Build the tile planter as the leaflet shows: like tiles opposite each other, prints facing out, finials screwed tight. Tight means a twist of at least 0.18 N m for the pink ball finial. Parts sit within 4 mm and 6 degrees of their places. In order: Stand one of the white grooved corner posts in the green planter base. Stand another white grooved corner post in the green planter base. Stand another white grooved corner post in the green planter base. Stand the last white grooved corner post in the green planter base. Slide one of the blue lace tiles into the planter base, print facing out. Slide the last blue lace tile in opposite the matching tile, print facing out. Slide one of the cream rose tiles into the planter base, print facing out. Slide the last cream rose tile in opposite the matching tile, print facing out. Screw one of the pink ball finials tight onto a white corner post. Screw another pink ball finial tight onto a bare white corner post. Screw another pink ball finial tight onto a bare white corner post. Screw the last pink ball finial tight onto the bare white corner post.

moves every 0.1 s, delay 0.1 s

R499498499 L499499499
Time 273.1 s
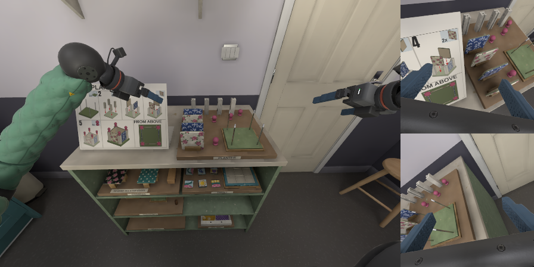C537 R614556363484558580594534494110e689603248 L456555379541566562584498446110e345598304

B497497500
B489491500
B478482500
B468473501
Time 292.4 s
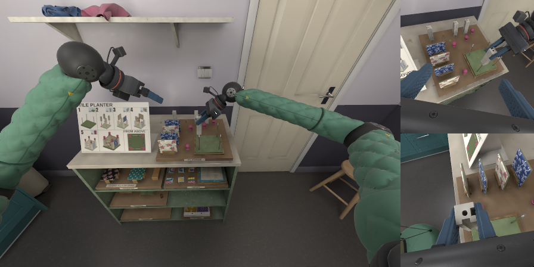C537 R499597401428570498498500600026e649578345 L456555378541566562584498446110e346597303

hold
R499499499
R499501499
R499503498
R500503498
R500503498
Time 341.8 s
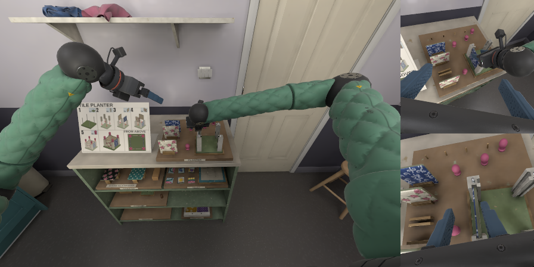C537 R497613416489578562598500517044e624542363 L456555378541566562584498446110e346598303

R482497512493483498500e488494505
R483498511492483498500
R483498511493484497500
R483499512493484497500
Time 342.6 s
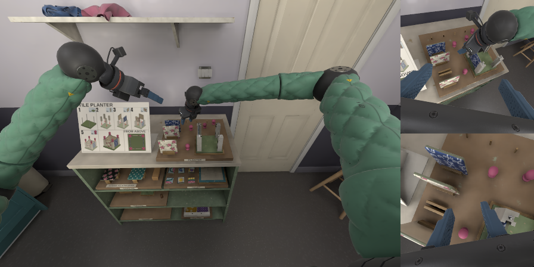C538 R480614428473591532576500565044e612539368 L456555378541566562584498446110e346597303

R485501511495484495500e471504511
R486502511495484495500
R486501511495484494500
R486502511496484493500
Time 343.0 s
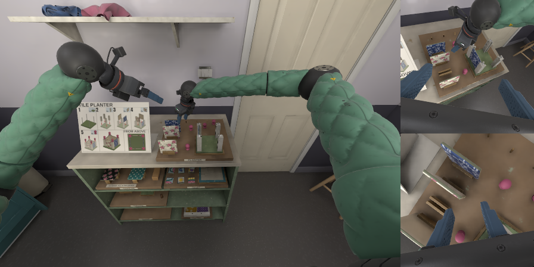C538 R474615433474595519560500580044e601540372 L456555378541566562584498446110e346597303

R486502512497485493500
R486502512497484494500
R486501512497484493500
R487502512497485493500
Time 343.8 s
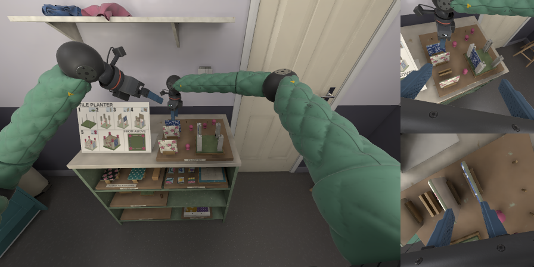C538 R462618444492600501515500599044e571543377 L456555377541566562584498446110e346597302

R491501510500488494500
R495500507501492496500 L502498499
R498499504501495498500
hold
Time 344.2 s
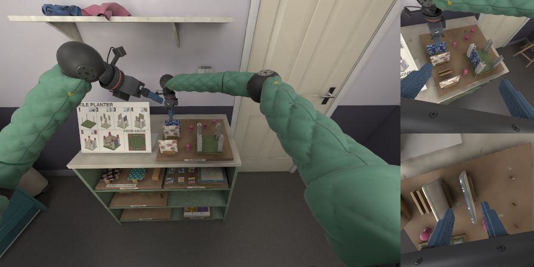C538 R458619449500600500499500600044e563544377 L457555377541566562584498446110e347597303

R501498499
hold
hold
R500505499
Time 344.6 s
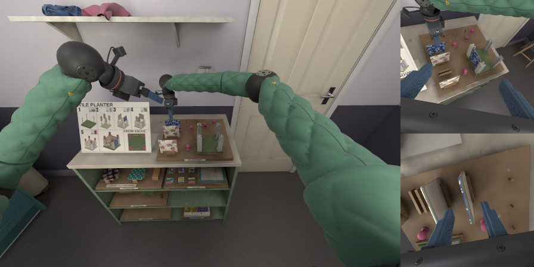C538 R458619449500600500499500600044e562544377 L457555377541566562584498446110e347597303

R501513499
R502519498
R502520499
R501516499
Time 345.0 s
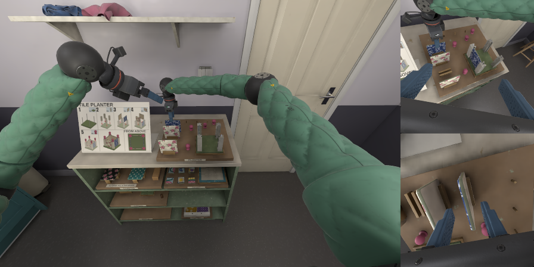C538 R458626449500600500499500600044e562548378 L457555377541566562584498446110e347597303

R501510499
R501505498
hold
hold
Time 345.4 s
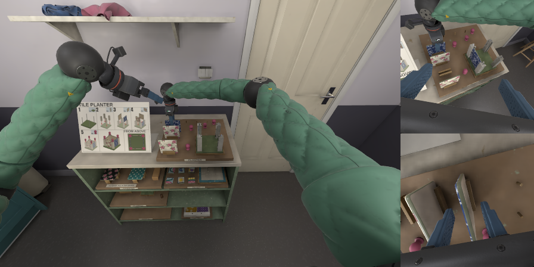C538 R458630449500600500499500600044e561550378 L457555377541566562584498446110e347597303

hold
hold
R501498499500500500460
R501498499500500500460
R501498499500500500460
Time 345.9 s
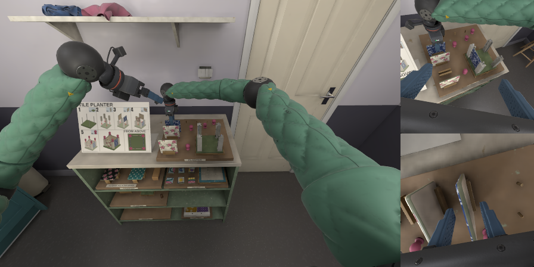C538 R458630449500600500499500600020e561550378 L457555377541566562584498446110e347597303

R502498499500500500480
hold
hold
R501497499
R501489499
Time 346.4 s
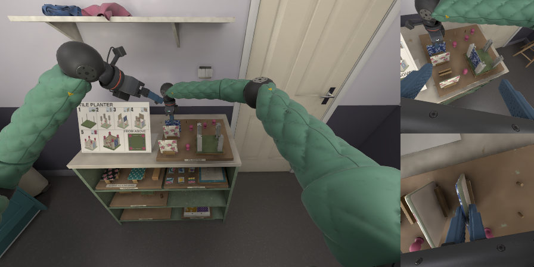C538 R458630449500600500499500600008e561550378 L457555377541566562584498446110e347597303

R501478499
R503465498500499500500e493488499
R506455496500496500500e498482498
R516453492500491500500e510483498
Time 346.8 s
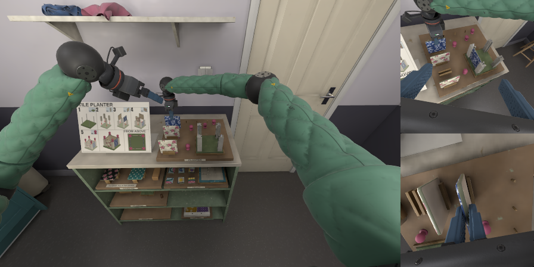C538 R459617448500600500496500600008e564542377 L457555377542566562584498446110e347597302

R526457488500486500500e521486498
R531461487500483501500e525487498
R531467487499482500500
R531475486499482500500
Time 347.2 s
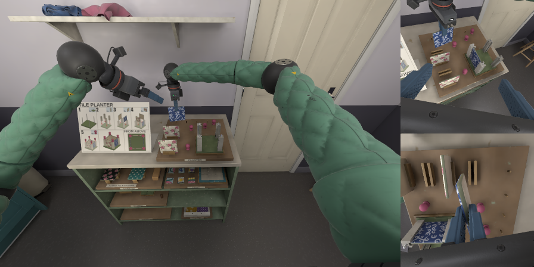C538 R470601443500600500472500596008e578534376 L457555377541566562584498446110e346597303

R531480486500481500500
R530486486500482500500
R531489486500482500500
R531491486499482500500
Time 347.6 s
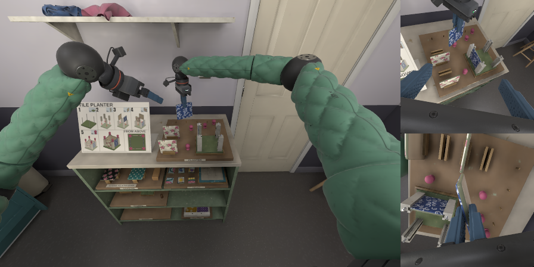C538 R483595438500600501447500584008e593531372 L456555377542566562584498446110e346597302

R531492486499482500500
R531494485500482500500
R530496485500482500500e523502493
R530497486500482500500
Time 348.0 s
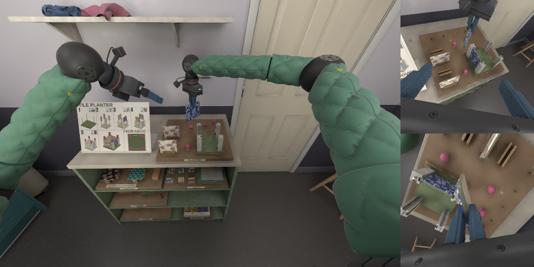C538 R496593431500600500425500566008e607531368 L456555377542566562584498446110e346597302

R530497486500482500500
R530498486500482500500
R530498486500482500500
R529498486499482499500
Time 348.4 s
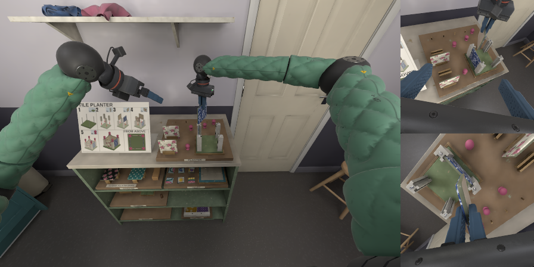C538 R509592426500600501410499543008e620532363 L456555378541566562584498446110e346597303

R529499486499483499500
R530501486500483500500
R529502486500482500500e521505489
R528503486500483500500
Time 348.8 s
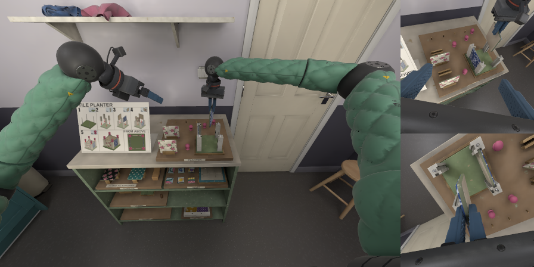C538 R522593420500600500401500516008e633534357 L456555378541566562584498446110e346597303

R525504487500485500500
R518506490500489500500
R511507494500493500500
R505504497
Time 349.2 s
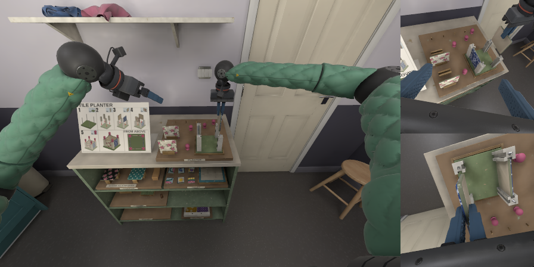C537 R531597417500600500400500499008e640537352 L456555378541566562584498446110e345597303

R500500498500499499500
hold
R499497498500500500500
R499498498
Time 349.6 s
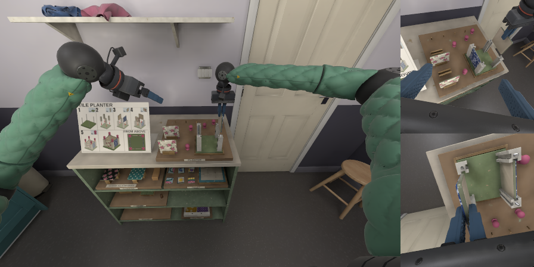C538 R531597416500600500400500498008e641537352 L456555378541566562584498446110e346597303

R499500498
R499502499
R499503499
R499503498
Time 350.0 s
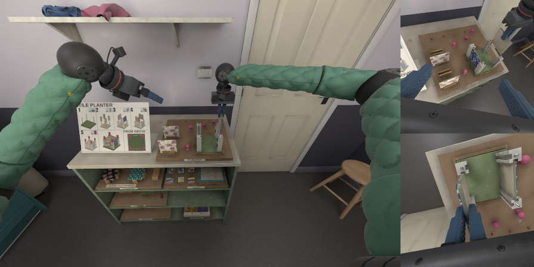C538 R531599416500600500400500498008e640537352 L456555378541566562584498446110e346597303

R499502498500501500500
R499502498
R499503499
R499503499
